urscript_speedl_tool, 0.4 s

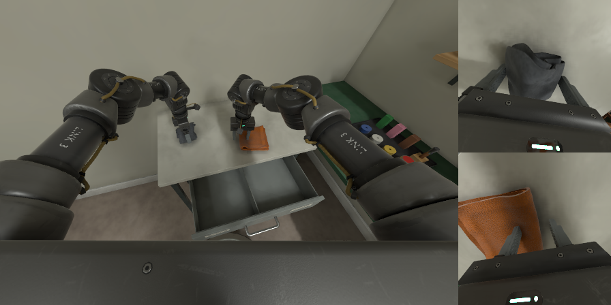R 61 599 515, 0 100 0, -100 0 -3, 57. L -222 602 547, 0 100 0, 35 0 -94, 104. Base. Head 0 55. Camera 1422, 0 82 57, 100 0 0

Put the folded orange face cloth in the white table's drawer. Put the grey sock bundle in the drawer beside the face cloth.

speedl(in_tool([0.000, -0.039, 0.002, 0.01, 0.00, 0.00]), a=5) # right
rq_move(223) # right
speedl(in_tool([-0.001, 0.000, 0.004, 0.00, 0.00, 0.00]), a=5) # left
rq_move(87) # left
set_base([0.000, 0.000, 0.000])
set_head([0.00, 0.00])
